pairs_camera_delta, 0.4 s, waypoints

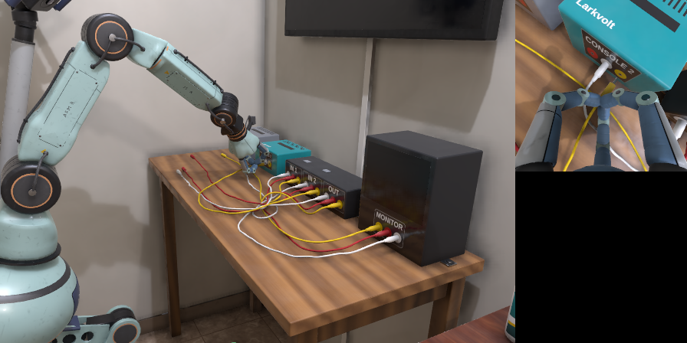R -7 -19 1339, 33 59 73, 61 45 -65, 0, tips 0 -8 133, 6 3 130, -5 8 134. Base. Camera 436, 1 -95 -31

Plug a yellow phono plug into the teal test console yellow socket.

position x=+7 y=-1 z=+4 rotation rx=-1.2 ry=-0.5 rz=+2.2 grip=+2 thumb thumb_x=+0 thumb_y=+14 thumb_z=-11 index index_x=-14 index_y=-7 index_z=-12 middle middle_x=+18 middle_y=-14 middle_z=-19 | base forward=+0 left=+0 turn_left=+0.0
